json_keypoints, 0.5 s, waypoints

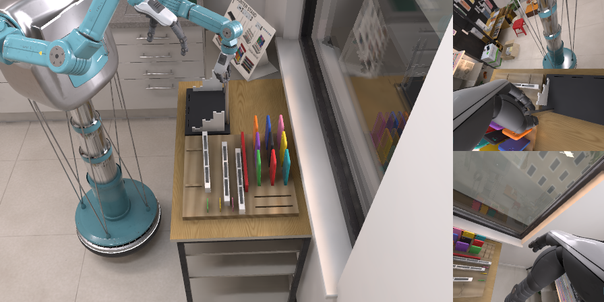R 540 -72 751, 0 0 -100, 100 0 0, 96, tips 15 -12 123, 21 106 124, 4 106 125. L 500 372 303, 8 40 -91, 17 90 41, 6, tips 14 -35 124, 21 -60 125, 4 -53 124. Base. Camera 1171 -928 1466, -31 59 -75, 89 46 0
{"right": {"points": [540.0, -72.5, 870.7, 482.0, -72.4, 750.7, 598.0, -72.4, 750.7], "thumb": [15.0, -12.0, 123.1], "index": [21.2, 105.6, 124.3], "middle": [4.0, 106.3, 125.3]}, "left": {"points": [490.3, 323.7, 412.4, 502.6, 383.5, 308.3, 498.1, 359.9, 297.5], "thumb": [14.0, -34.9, 124.2], "index": [21.0, -59.9, 125.1], "middle": [3.8, -52.6, 124.4]}, "base": [0.0, 0.0, 0.000]}

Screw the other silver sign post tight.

{"right": {"points": [538.5, -73.1, 871.2, 480.5, -72.9, 751.2, 596.5, -72.9, 751.3]}, "left": {"points": [446.6, 363.6, 413.2, 504.1, 375.0, 308.0, 486.2, 371.5, 299.7], "thumb": [16.4, -48.0, 120.0], "index": [20.1, -50.6, 122.5], "middle": [4.0, -51.6, 123.9]}, "base": [0.1, -0.1, 0.000]}
